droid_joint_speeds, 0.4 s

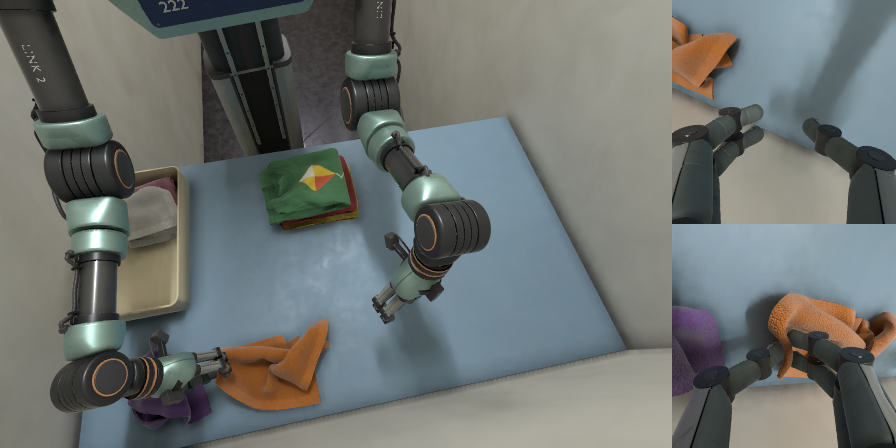R joints 27 8 60 32 -84 -114, 577 -217 63, 9 40 -91, -32 88 36, 0, tips 0 -7 142, 12 10 145, -12 10 145. L joints 21 -7 90 4 -99 -74, 566 154 164, 20 -18 -96, -20 95 -22, 36, tips 0 26 144, 12 -27 146, -12 -27 146. Torso joints 801. Base. Camera 628 14 760, -38 11 -92, 28 96 0

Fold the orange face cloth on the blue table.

[0.00, -0.01, 0.00, -0.01, 0.00, -0.01, 1.00, 0.000, 0.000, 0.000, 0.000, 0.000, 0.000, 0.000, 0.000, 0.000, 0.00, 0.00, 0.00, 0.00, 0.00, 0.00, 0.65, 0.000, 0.000, 0.000, 0.000, 0.000, 0.000, 0.000, 0.000, 0.000, 0.000, 0.000, 0.000, 0.000]
